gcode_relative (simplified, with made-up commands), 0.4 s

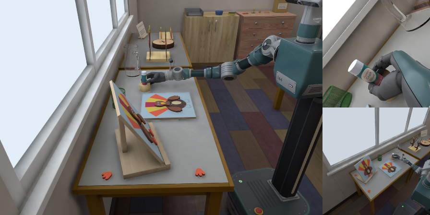R 669 -525 61, 82 56 -14, 55 -83 -8, 27, tips 15 28 124, 23 69 125, 6 70 125, -10 43 56, -22 41 51. Base. Camera 807 847 685, -15 -85 -51, -98 18 -1

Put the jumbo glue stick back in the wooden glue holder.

G91 G1 X3.0 Y0.6 Z1.4 A0.0 B0.0 C0.0 S12.0
